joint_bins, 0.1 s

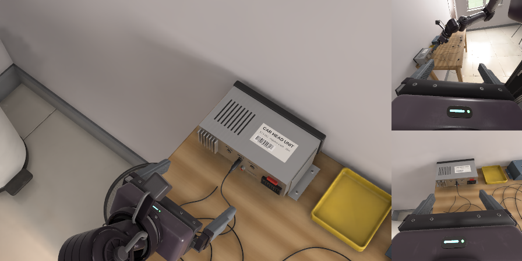R joints 1 47 -26 119 6 -59 -128, 555 -257 940, 81 -13 -57, -16 -99 0, 110. L joints 17 93 -37 124 -19 49 -141, 372 156 1069, 2 -96 -28, -97 5 -25, 110. Torso joints 760. Camera 304 -426 1661, 41 26 -87, 49 -87 -3

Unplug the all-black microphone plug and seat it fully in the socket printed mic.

done
